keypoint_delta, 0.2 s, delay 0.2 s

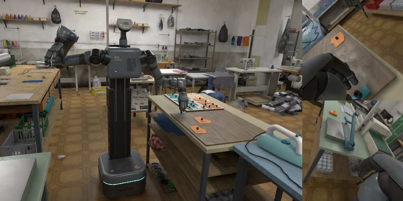R -592 185 1422, 0 100 0, -26 0 -96, 96, tips 17 -13 122, 29 106 123, 6 107 125, -18 107 121. L 259 537 1648, -1 100 0, -20 0 98, 27, tips 17 -25 123, 25 -68 125, 6 -69 124, -13 -40 66. Base. Camera 583, 1 28 96, 100 -4 0

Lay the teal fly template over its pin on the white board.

R500500500 L501502499499500496497500505t500497500i500504500m500503500r500499499 B500500500
